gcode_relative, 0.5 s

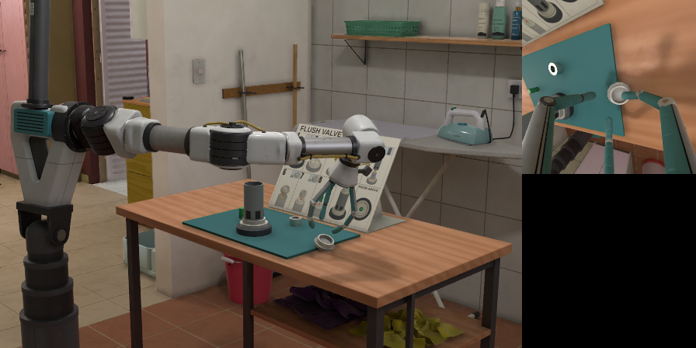R 402 -670 75, 8 40 -91, -78 -54 -31, 57, tips 0 -35 199, 30 17 199, -30 18 199. Base. Camera -1396 -1639 671, 82 53 -22, 55 -84 0

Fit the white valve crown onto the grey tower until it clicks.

G91 G1 X-0.2 Y-7.0 Z-10.7 A0.3 B-0.4 C0.0 S58.1
